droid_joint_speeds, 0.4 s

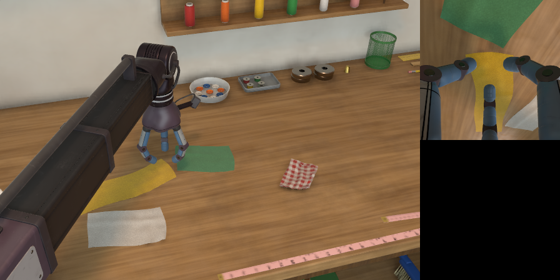R joints -13 178 178 -1 -91 161, 823 182 848, -1 -1 -100, -85 -53 1, 41, tips 0 -29 146, 25 14 147, -25 14 147. Torso joints 614. Camera 84 -362 1580, 69 39 -60, 49 -87 0

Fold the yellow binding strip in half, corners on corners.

[0.00, 0.000, 0.000, 0.00, 0.00, 0.00, 0.71, 0.000, 0.000, 0.000, 0.000, 0.000, 0.000, 0.000, 0.000, 0.000, -0.082]
